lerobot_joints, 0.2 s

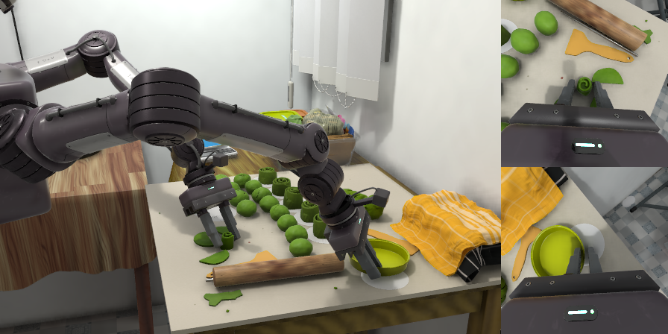R joints -46 121 22 85 -45 -3 169, 586 -540 20, 43 -28 -86, -79 -58 -20, 14. L joints 108 -9 -117 85 -24 9 110, 429 -271 20, 6 -61 -79, -100 -10 0, 37. Torso joints 577. Camera -128 -1150 556, 54 77 -34, 81 -58 -1
{"right_j1.pos": -46.4, "right_j2.pos": 120.6, "right_j3.pos": 22.5, "right_j4.pos": 85.4, "right_j5.pos": -44.8, "right_j6.pos": -2.6, "right_j7.pos": 168.5, "right_grip.pos": 12, "left_j1.pos": 107.5, "left_j2.pos": -8.6, "left_j3.pos": -116.9, "left_j4.pos": 85.2, "left_j5.pos": -23.7, "left_j6.pos": 9.2, "left_j7.pos": 110.0, "left_grip.pos": 34, "t1.pos": 577.4}

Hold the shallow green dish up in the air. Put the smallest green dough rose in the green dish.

{"right_j1.pos": -46.6, "right_j2.pos": 120.7, "right_j3.pos": 22.5, "right_j4.pos": 85.3, "right_j5.pos": -44.7, "right_j6.pos": -2.6, "right_j7.pos": 168.5, "right_grip.pos": 1, "left_j1.pos": 107.5, "left_j2.pos": -8.6, "left_j3.pos": -116.9, "left_j4.pos": 85.2, "left_j5.pos": -23.7, "left_j6.pos": 9.2, "left_j7.pos": 110.0, "left_grip.pos": 23, "t1.pos": 577.4}
